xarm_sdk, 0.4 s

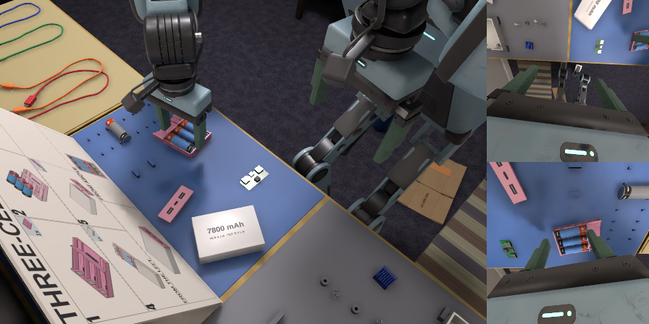R 535 -123 47, 0 0 -100, 39 -92 0, 72. L 414 137 241, 0 0 -100, 0 -100 0, 110. Camera 731 326 595, -37 -48 -80, -82 57 4
right.set_servo_cartesian([535.2, -122.7, 47.3, 179.8, -0.1, 23.1])
right.set_gripper_position(555)
left.set_servo_cartesian([414.2, 136.8, 241.2, 179.9, -0.1, 0.1])
left.set_gripper_position(850)

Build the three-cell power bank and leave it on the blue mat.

right.set_servo_cartesian([504.8, -68.6, 59.7, 179.7, -0.1, 51.5])
left.set_servo_cartesian([409.7, 161.9, 240.2, 180.0, 0.0, 0.1])
